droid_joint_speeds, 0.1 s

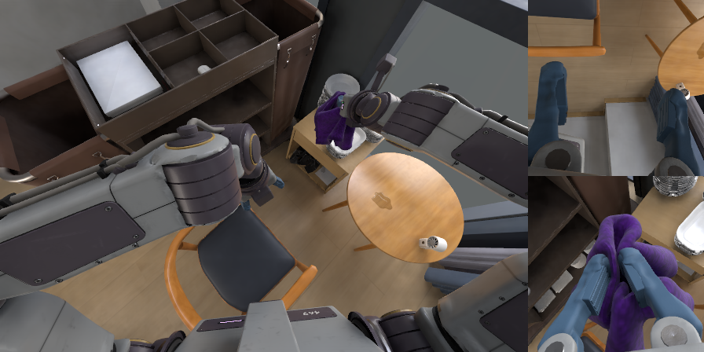R joints 146 31 36 98 42 5 157, 551 -253 1122, 78 -7 -62, -9 -100 0, 6. L joints 143 9 70 97 53 -54 39, 319 -10 1117, -7 -21 -97, 45 -88 16, 72. Torso joints 470. Base. Camera 216 -5 1487, 36 -3 -93, -9 -100 0

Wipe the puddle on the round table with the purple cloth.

[0.01, -0.01, 0.00, -0.01, 0.00, -0.01, 0.00, 0.93, 0.01, 0.00, -0.01, 0.00, -0.02, -0.01, 0.00, 0.00, -0.088, 0.000, 0.000, 0.00]
